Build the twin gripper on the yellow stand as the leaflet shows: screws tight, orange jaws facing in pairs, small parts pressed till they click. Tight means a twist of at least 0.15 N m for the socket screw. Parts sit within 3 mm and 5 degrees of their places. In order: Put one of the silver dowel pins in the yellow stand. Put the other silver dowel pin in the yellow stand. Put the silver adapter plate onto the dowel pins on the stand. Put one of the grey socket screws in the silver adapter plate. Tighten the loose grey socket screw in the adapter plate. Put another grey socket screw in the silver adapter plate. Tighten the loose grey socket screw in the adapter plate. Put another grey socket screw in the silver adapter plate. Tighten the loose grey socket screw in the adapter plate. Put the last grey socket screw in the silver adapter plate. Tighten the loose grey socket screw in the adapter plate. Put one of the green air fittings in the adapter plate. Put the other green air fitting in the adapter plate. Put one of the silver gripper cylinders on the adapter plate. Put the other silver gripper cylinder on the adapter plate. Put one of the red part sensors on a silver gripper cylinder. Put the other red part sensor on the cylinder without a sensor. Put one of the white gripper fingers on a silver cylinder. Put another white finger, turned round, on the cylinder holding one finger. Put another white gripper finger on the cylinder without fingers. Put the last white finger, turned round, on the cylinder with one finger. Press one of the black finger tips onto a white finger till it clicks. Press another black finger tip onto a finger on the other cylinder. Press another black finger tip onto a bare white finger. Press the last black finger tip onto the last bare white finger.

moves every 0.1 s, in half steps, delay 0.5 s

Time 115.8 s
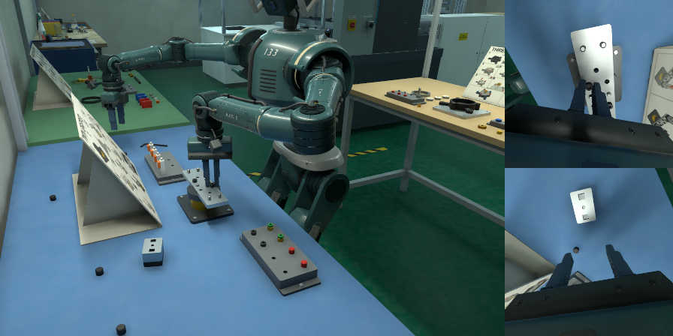C525 R380613587500600500509500600058e428555645 L474618483501600500400501497012e529561433

L498500501502606499500e501492498
L500500500502606499500
L500500500502606499500
L498500501500606500500
L498500501500606500500e499492498
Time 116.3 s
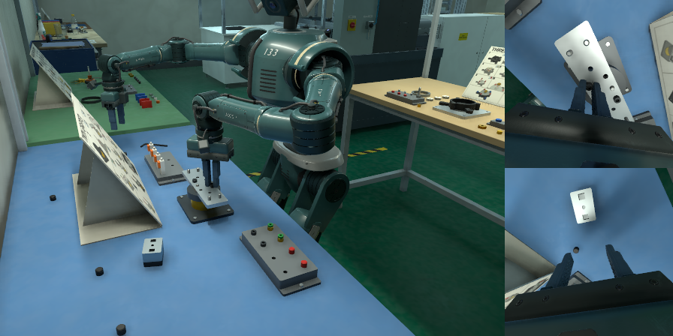C525 R380613587500600500509500600058e428555645 L474618483501600500408501540012e529561433

L498500501502606499500
L498498501502606499500
L500498500502608501500
L500498500501606502500
L498498501500606500500e498488499
